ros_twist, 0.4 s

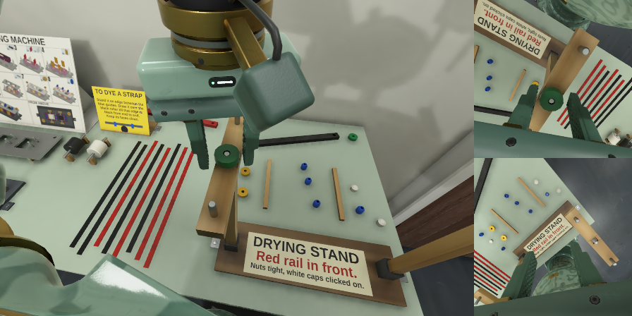R 441 -149 1249, 0 -1 -100, -26 -96 1, 46. L 291 109 1142, 0 0 -100, -51 86 0, 41. Base. Head 24 50. Camera 153 32 1327, 58 26 -77, 41 -91 0

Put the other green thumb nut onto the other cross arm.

right_twist: {linear: {x: 0.000, y: 0.000, z: 0.000}, angular: {x: 0.00, y: 0.00, z: 0.00}}
right_gripper: {position: 0.046}
left_twist: {linear: {x: 0.000, y: 0.000, z: 0.085}, angular: {x: -0.02, y: -0.01, z: 0.44}}
left_gripper: {position: 0.041}
cmd_vel: {linear: {x: 0.000, y: 0.000}, angular: {z: 0.000}}
head: {pan: 0.00, tilt: 0.00}
